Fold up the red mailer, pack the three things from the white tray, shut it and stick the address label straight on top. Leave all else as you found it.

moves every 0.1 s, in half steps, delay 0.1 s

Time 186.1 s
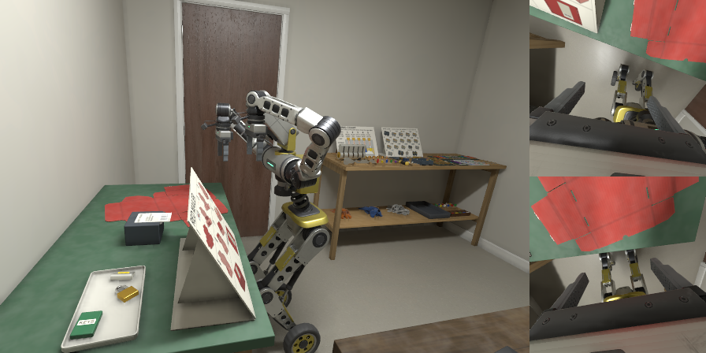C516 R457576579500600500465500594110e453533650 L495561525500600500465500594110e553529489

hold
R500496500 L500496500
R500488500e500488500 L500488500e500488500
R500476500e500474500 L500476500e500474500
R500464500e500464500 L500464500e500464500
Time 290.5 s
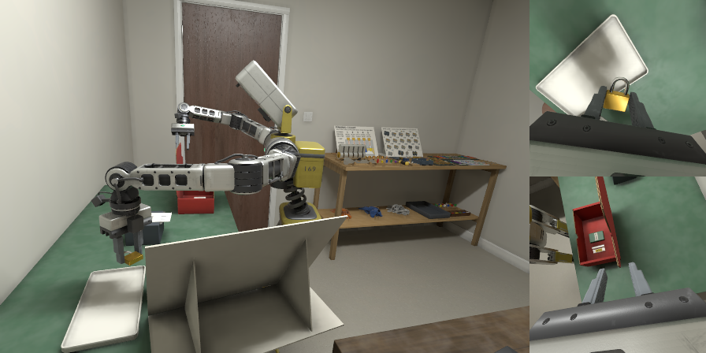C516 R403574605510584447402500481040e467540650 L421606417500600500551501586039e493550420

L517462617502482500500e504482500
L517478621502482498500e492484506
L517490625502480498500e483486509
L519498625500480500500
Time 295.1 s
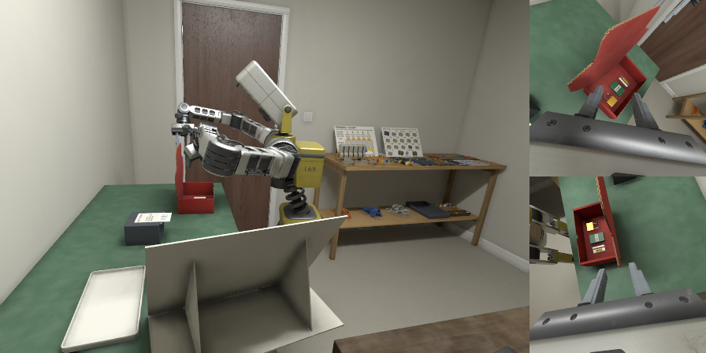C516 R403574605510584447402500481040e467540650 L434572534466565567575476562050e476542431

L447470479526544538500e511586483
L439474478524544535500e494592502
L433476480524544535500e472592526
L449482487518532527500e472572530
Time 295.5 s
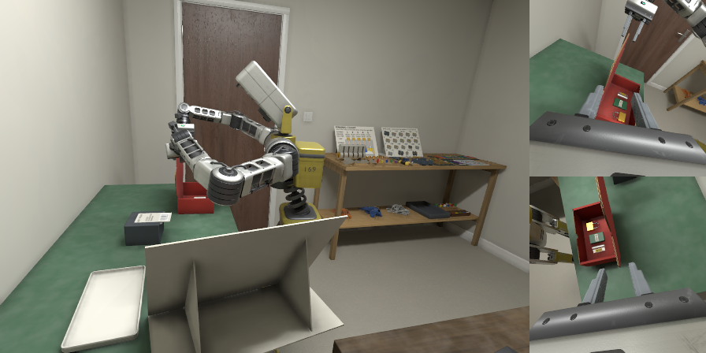C516 R403574605510584447402500481040e467540650 L421565529477542588595491529050e480560427

L478494495509514515500e487528515
Le498502502
hold
L500500502500500500490
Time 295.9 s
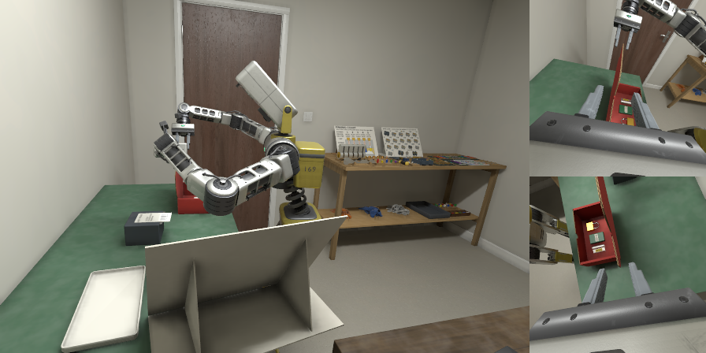C516 R403574605510584447402500481040e467540650 L417564528483534592598498518050e476569431

R498500500500500498500 L497504514
R498498500500500496500 L494512534500500498491
R498500500500500496500 L491518546
L491518550500500500491
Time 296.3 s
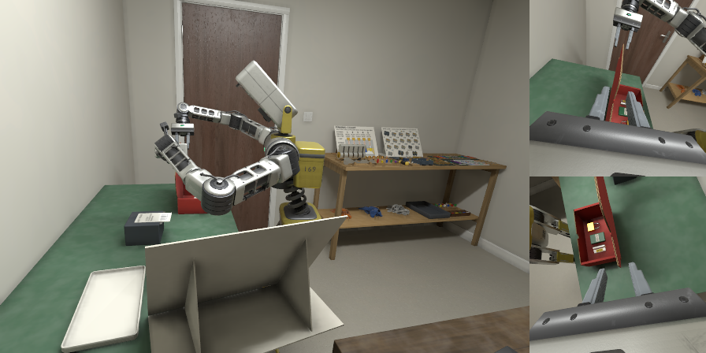C516 R403574605512584447402502481040e466540649 L416565533484534593598498518031e474569433

R500500498 L491516548
L489518547500500500490
L492514536
L497506514500498500488
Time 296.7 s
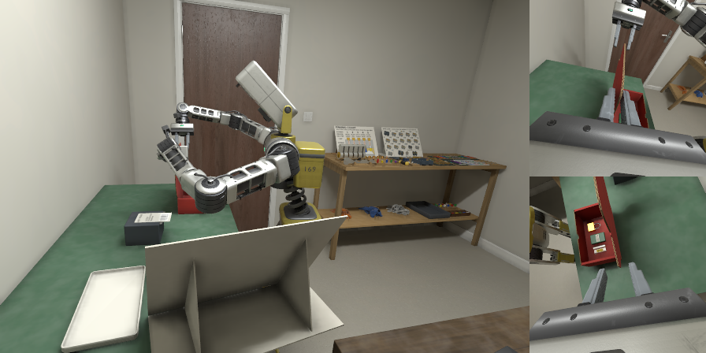C516 R402574605512584447402502482040e466540649 L414569543484534593598498518012e468571439

hold
L500500498500500500500
L504500500497500516500
L510504503492500542500
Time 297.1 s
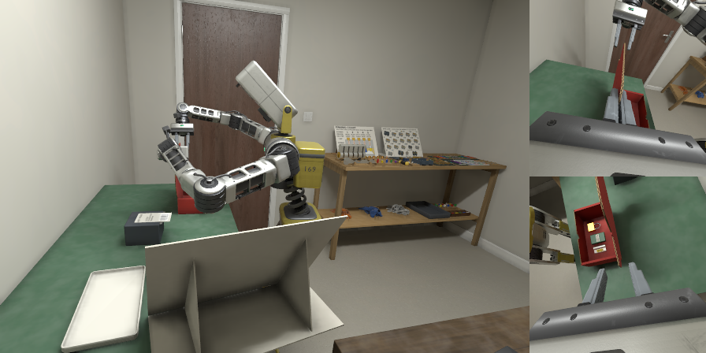C516 R402574605512584447402502482040e466540649 L414570544483534592598499518002e467571440

R500500500 L514506503489500557500e517496481
L514510503488500561500e519496479
L512512503488500561500
L510514503488500561500
